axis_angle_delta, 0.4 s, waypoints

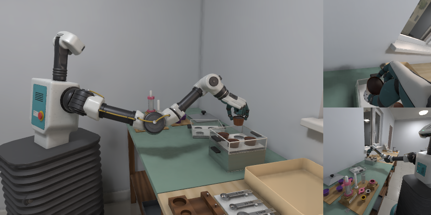R 550 -706 192, 31 -2 -95, 30 -95 12, 30, tips 15 16 124, 15 77 126, 6 45 63, -10 43 56, -22 42 51. Base. Camera -504 -1128 521, 74 63 -25, 65 -76 -1

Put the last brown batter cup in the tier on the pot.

position: -0.3 -0.9 -0.5; rotation: -0.51 -0.01 -0.86 0.5; gripper: 1.5; thumb: -0.1 1.0 -0.1; index: 0.2 -0.9 -0.1; middle: 0.0 0.0 0.0; ring: 0.0 0.0 0.0; little: 0.1 -0.1 0.1
base: 0.0 0.0 0.0
